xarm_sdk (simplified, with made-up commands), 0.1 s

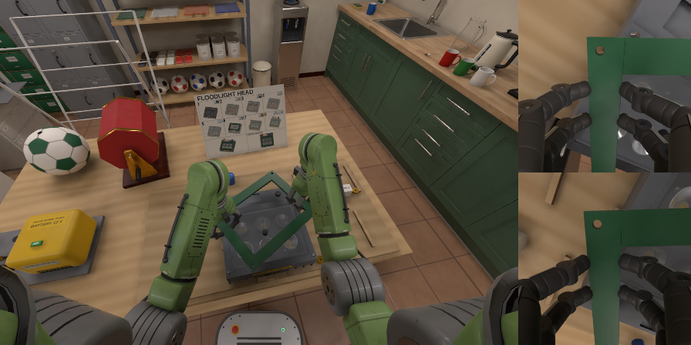R 486 -146 156, 1 0 -100, -65 76 0, 25, tips 18 -20 145, 18 21 145, -18 21 145, -18 -20 145. L 391 114 157, 0 0 -100, 65 -76 0, 25, tips 19 20 145, 18 -21 145, -18 -20 145, -18 21 145. Base. Head 0 52. Camera 109 0 788, 62 0 -79, 0 -100 0
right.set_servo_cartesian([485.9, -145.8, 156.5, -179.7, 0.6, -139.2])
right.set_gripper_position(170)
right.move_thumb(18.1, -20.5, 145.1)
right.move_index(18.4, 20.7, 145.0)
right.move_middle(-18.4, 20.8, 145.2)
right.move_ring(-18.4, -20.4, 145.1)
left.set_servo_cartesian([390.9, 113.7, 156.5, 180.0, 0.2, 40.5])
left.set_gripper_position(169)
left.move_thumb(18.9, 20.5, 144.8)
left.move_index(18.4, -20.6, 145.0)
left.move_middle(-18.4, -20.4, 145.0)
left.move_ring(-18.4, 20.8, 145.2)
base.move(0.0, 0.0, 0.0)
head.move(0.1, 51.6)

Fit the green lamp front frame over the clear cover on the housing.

right.set_servo_cartesian([451.8, -151.9, 156.9, -180.0, 0.2, -147.7])
right.set_gripper_position(70)
right.move_thumb(18.7, 7.1, 131.7)
right.move_index(18.4, -17.3, 125.0)
right.move_middle(-18.4, -17.4, 125.1)
right.move_ring(-18.4, 18.6, 123.6)
left.set_servo_cartesian([395.9, 118.8, 157.0, 180.1, -0.4, 32.0])
left.set_gripper_position(69)
left.move_thumb(18.8, -7.2, 130.8)
left.move_index(18.4, 19.4, 122.9)
left.move_middle(-18.4, 18.6, 123.3)
left.move_ring(-18.4, -17.2, 125.1)
base.move(0.0, 0.1, 0.0)
